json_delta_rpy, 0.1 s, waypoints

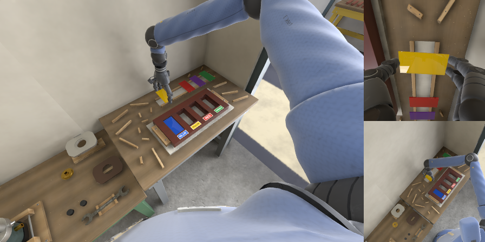R 856 -72 58, 1 0 -100, 92 40 1, 114, tips 0 -71 177, 15 65 178, -15 65 178. Base. Head -13 53. Camera 132 -21 741, 58 -13 -80, -23 -97 0

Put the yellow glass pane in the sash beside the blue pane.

{"arm": {"position": {"x": -59.3, "y": -29.7, "z": 39.8}, "rotation": {"roll": 0.0, "pitch": 0.4, "yaw": -0.4}, "grip": 0.65, "thumb": {"thumb_x": 0.0, "thumb_y": 7.1, "thumb_z": 0.6}, "index": {"index_x": 0.0, "index_y": -4.8, "index_z": 0.3}, "middle": {"middle_x": 0.0, "middle_y": -5.6, "middle_z": 0.3}}, "base": {"forward": 0.0, "left": -0.1, "turn_left": 0.0}, "head": {"pan": 0.0, "tilt": -0.1}}
